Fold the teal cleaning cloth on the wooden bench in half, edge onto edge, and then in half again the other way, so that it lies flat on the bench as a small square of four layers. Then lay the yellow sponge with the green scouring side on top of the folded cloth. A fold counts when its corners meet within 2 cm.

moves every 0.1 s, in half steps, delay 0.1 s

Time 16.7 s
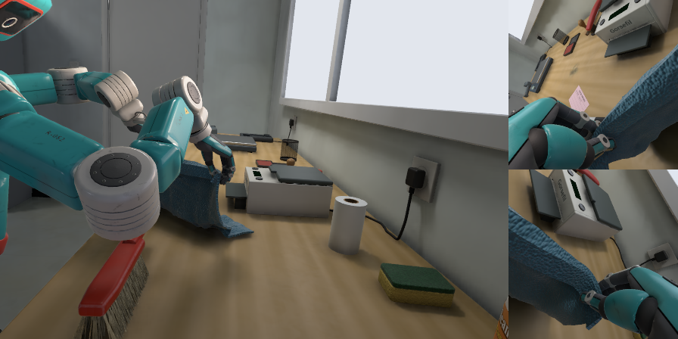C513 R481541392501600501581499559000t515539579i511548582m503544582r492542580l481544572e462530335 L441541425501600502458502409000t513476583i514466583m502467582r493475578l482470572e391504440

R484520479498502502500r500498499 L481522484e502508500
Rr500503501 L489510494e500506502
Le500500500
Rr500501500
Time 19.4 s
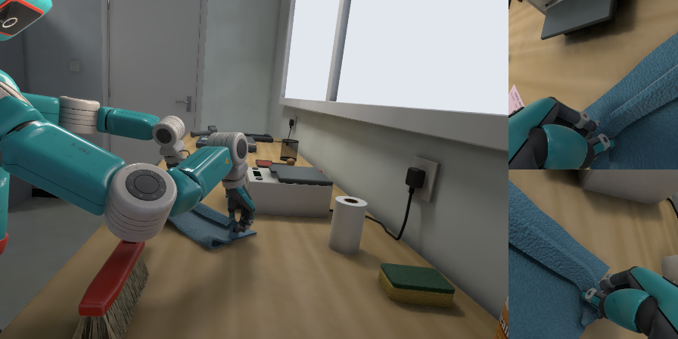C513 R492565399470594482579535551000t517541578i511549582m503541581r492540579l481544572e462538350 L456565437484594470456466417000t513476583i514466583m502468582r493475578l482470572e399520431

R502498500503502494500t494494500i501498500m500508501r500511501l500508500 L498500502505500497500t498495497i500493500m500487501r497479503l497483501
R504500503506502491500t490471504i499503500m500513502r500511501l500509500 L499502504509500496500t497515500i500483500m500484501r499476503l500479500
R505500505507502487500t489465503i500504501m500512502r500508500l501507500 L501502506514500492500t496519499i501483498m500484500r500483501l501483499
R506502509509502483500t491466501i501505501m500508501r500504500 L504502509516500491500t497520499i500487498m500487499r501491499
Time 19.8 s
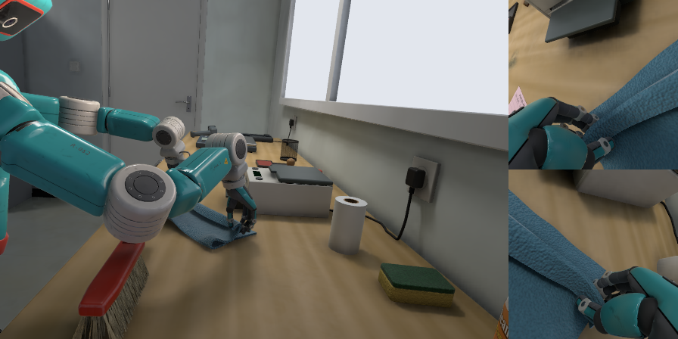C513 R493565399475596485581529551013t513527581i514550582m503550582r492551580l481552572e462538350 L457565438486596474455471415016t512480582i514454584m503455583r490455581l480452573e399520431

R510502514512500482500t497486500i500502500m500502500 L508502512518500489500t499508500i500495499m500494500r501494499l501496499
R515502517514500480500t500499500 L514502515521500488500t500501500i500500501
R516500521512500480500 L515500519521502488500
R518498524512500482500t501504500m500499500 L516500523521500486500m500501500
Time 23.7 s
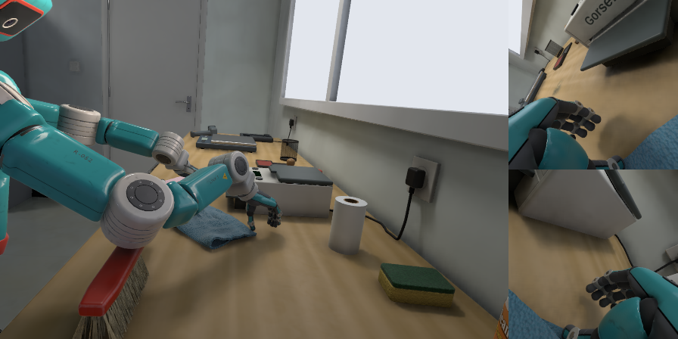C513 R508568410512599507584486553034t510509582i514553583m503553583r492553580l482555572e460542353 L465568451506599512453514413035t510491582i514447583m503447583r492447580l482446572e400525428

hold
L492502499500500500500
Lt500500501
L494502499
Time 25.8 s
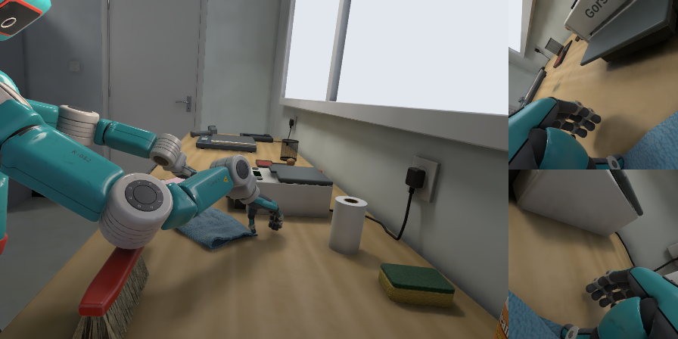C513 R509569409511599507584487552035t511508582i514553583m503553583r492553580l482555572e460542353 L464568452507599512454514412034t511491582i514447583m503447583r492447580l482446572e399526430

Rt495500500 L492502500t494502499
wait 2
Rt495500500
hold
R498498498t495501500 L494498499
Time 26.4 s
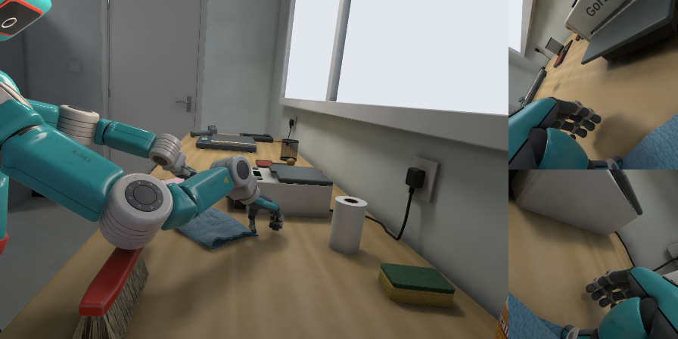C513 R509569409511599508584486552035t511508582i514553583m503553583r492553580l482555572e460542353 L463568452507599512454514412035t510492582i514447583m503447583r492447580l482446572e399526430

R496494499t494501500 L494494497
R494486499 L496488497t496501500
R494474499 L494476497
R496462499t502500500 L493462497t502500501
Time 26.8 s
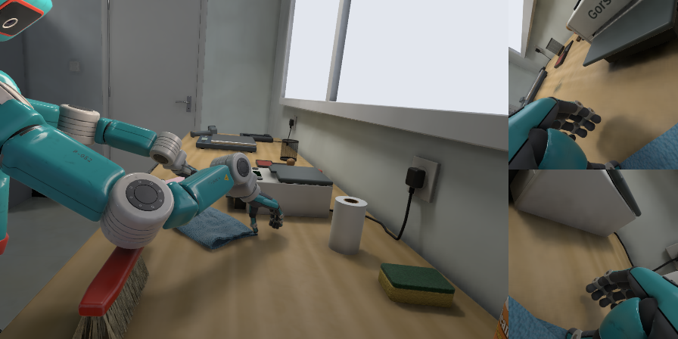C513 R509567409511599507584486552034t506509582i514553583m503553583r492553580l482555572e460542353 L464567452506599512454514412036t505493582i514447583m503447583r492447580l482446572e399525430

R496450499t504500500 L492450499t504499501
R496446499t504500500 L494448499
R496450499 L494452499t503499500
R496466497 L494464499
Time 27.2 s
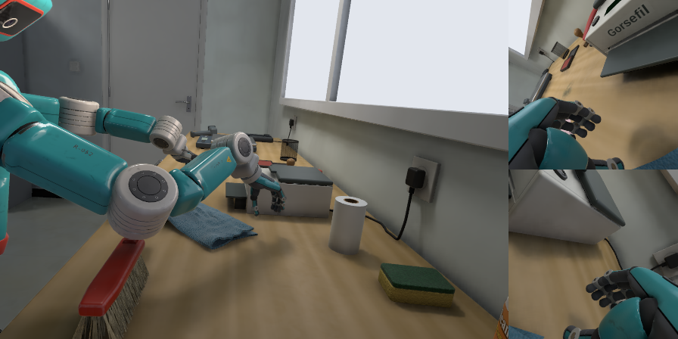C513 R509557409512599507584486552034t509509582i514553583m503553583r492553580l482555572e462539353 L463557452507599512454514412035t509492582i514447583m503447583r492447580l482446572e398521433

R494484497 L494482499
hold
R496498499
hold
hold
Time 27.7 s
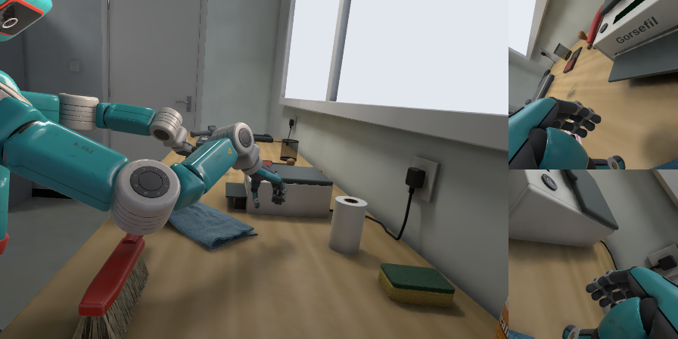C513 R509554409512599507584486552034t509509582i514553583m503553583r492553580l482555572e462537353 L463554452507599512454514412035t510491582i514447583m503447583r492447580l482446572e398519433

hold
L496500499
hold
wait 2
R494498497500492498500t501495500i500504500m500504500r500505500l500502500 L487496504500502500500t500512500i500488500m500488500r500488500l500491498
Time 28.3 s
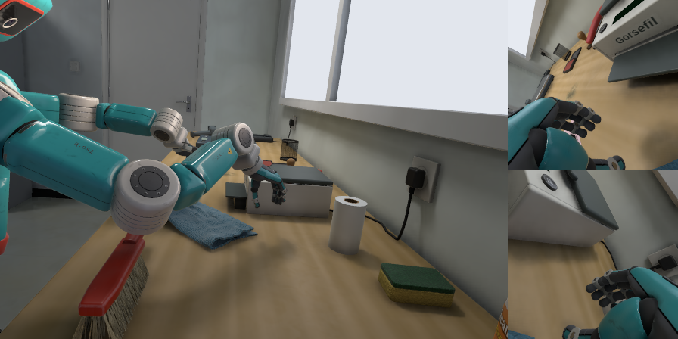C513 R509554409512599507584486552034t509509582i514553583m503553583r492553580l482555572e462537353 L464554452507599512454514412035t510491582i514447583m503447583r492447580l482446572e398519433

R491496496500484498500 L478494508500504500500t500516499i500485500m500483500r500483500l500487496
R487496493500476498500 L469492513500506500500r500486500
R487496493501470496500r500501500l500501500 L460490517498508500500i500493499
R485496491501468496500m500501500l500501500 L458490519498508502500
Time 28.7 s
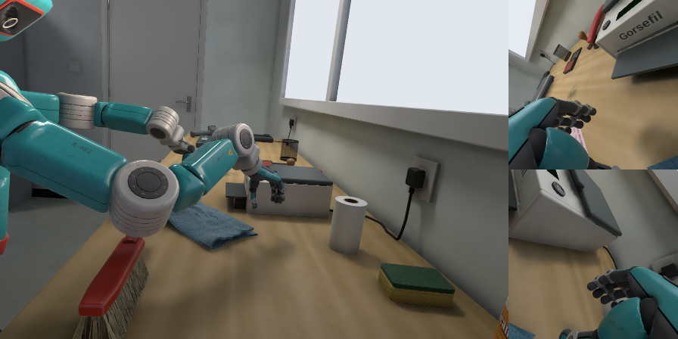C513 R508554409512599509578485561042t510505582i514557583m503557583r492558580l482557572e462537351 L461553454507599512451514414063t510505582i514433583m503432583r491432581l481434569e394518437

R485496491501466496500l500502500e502490480 L458490519498508502500
R485496491501464496500 L460488519500510502500t500501500
R485496491501464496500 L459488521500510500500e462490528
R485496491501464496500 L459490521498508500500
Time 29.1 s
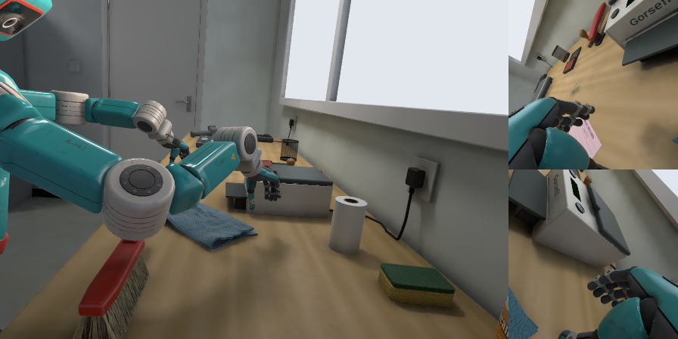C513 R506553407512599512559483579043t510504582i514557583m503557583r492558580l482559572e462535346 L452551458506599510446512417064t510508581i514432582m503430583r491430581l481433568e386518445

R487496492499464496500 L459492521498508502500
R485496491499464496500 L461490521500508502500
R485496491501464496500 L462490519500510502500
R485498491501464496500 L460490519498510502500
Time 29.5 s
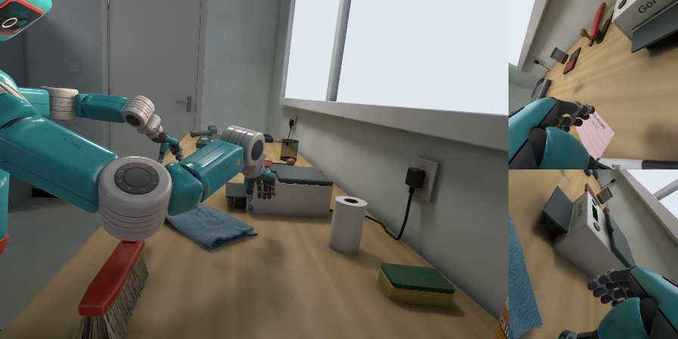C513 R504553406511598515535482592043t510504582i514557583m503557583r492558580l482559572e462534343 L445549463506599509440511420064t510508581i514432582m503430583r491430581l482433568e377516451

R485498491501464496500 L459492521498508500500
R485498493501466496500 L459492521500508500500
R485500493499466496500 L459492521500510502500
R485500491499464496500 L459494521498510502500
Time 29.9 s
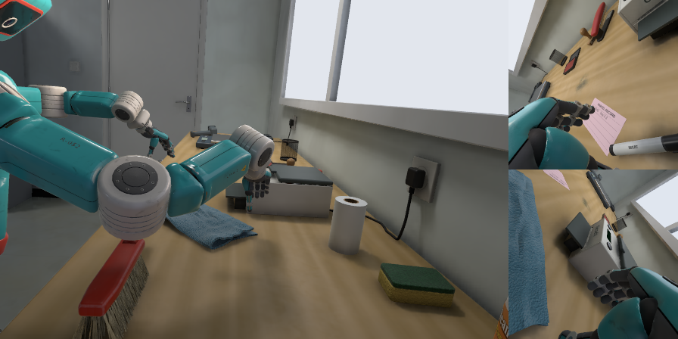C513 R501552404509598518510481598043t510504582i514557583m503557583r492558580l482559572e463534343 L436548468506599508435510425064t510508581i514432582m503430583r491430581l482433568e368516454

R485500491501464496500 L459494521498508502500
R485500491501464496500 L459494521500508502500
R485502491499464496500 L459496521500508500500e465496504
R485504491499464496500 L460498519498510500500e469494502
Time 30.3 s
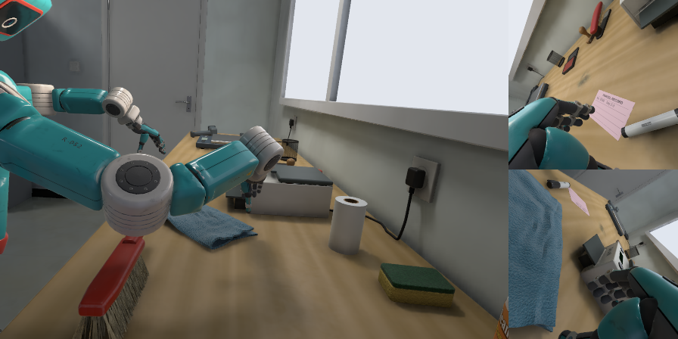C513 R499553403507598520483481597043t510504582i514557583m503557583r492558580l482559572e463534345 L428546472505600506430508429064t510508581i514432582m503430583r491430581l482433568e359515455

R485504493501464496500 L459498521498510502500
R485506493501464496500 L459500521500510502500
R485506493501464496500 L460500519500508502500
R485506491499466496500 L462500519498508502500
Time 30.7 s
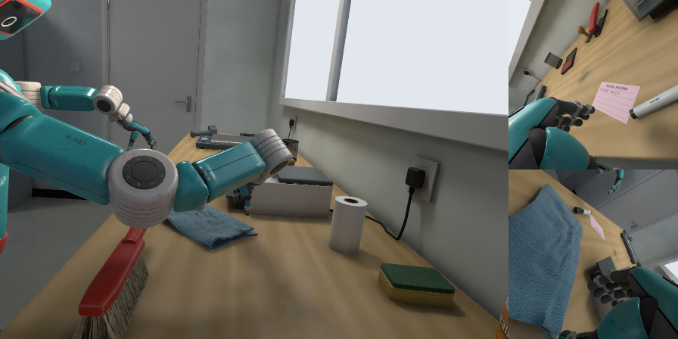C513 R496554401504598522457482588043t510504582i514557583m503557583r492558580l482559572e464533349 L420546477505600505425507434064t510508581i514432582m503430583r491430581l482433568e351515456

R485506491499466496500 L461500521498508500500
R485506491501466496500 L462500519500508500500
R485504491501470496500 L466500516500508502500
R487504493498478498500 L473500511500506502500
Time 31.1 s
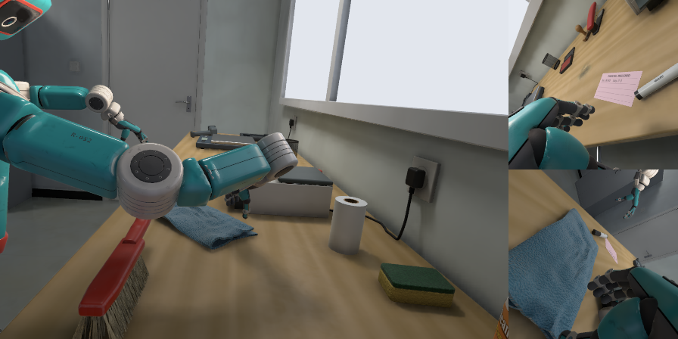C513 R494556400501597522435483574043t510504582i514557583m503557583r492558580l482559572e464531353 L412546482505600504421506439064t510508581i514432582m503430583r491430581l482433568e344515455

R491504496498484498500 L482500509500504500500
L489500504
hold
hold
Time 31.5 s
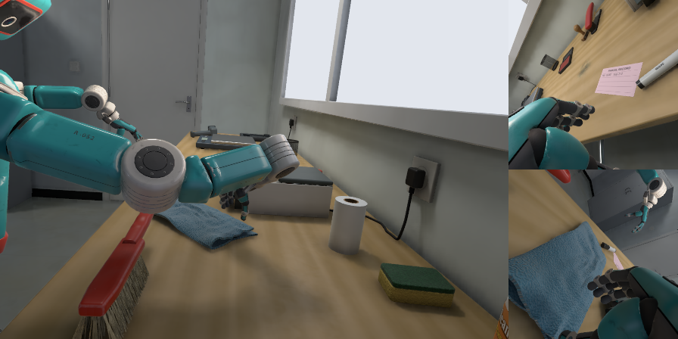C513 R493557399499598522426485565043t510504582i514557583m503557583r492558580l482559572e464531355 L409547484504600504419506442064t510508581i514432582m503430583r491430581l482433568e341515454

hold
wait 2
R494498497 L503500496
hold
hold
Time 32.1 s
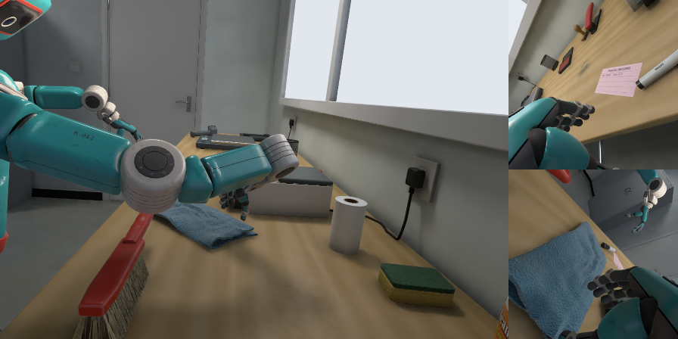C513 R493557399499598522426485566043t510504582i514557583m503557583r492558580l482559572e464531355 L409547484504600504419506442064t510508581i514432582m503430583r491430581l482433568e342515454

hold
R494506497497502504500
R492514499495506507500
R490522500492508511500
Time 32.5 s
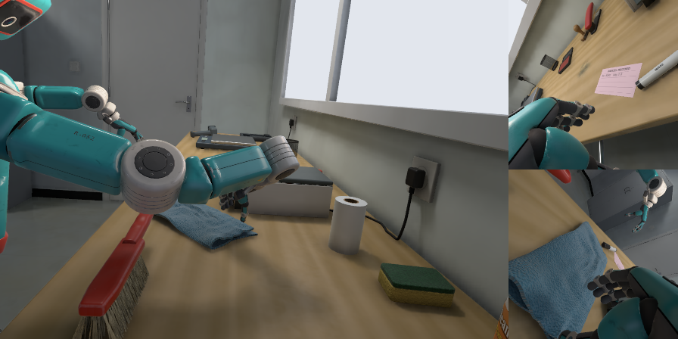C513 R493558399498598520427485567043t510504582i514557583m503557583r492558580l482559572e464531355 L409547484504600504419506442064t510508581i514432582m503430583r491430581l482433568e342515454

R490530500488510512500
R490534500490510510500
R492536500492508509500
R492532499495504505500
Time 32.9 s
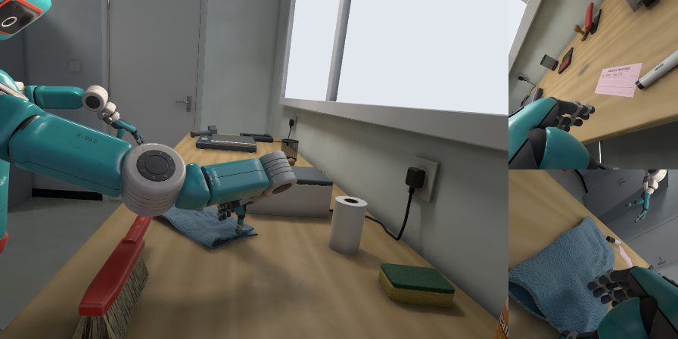C513 R491565399491599514433484573043t510504582i514557583m503557583r492558580l482559572e464532357 L409547484504600504419506442064t510508581i514432582m503430583r491430581l482433568e342515454

R494524499
R494512497
hold
hold
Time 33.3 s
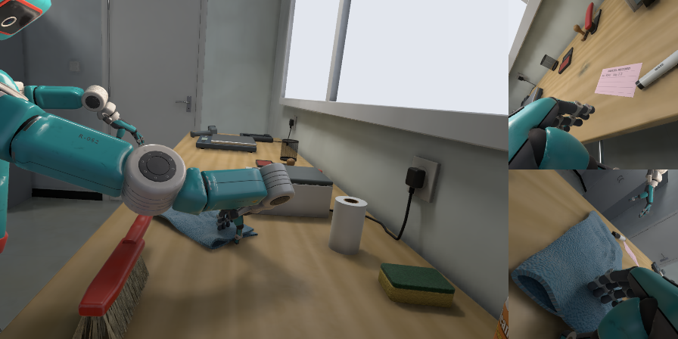C513 R491569399490599512434484574043t510504582i514557583m503557583r492558580l482559572e463533360 L409547484504600504419506442064t510508581i514432582m503430583r491430581l482433568e342515454

hold
L498498498
R494502497
hold
hold
R494504499
hold
Rt500501501
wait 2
Rt500504500i500494500m500495500r500495500l500496500
R496502497
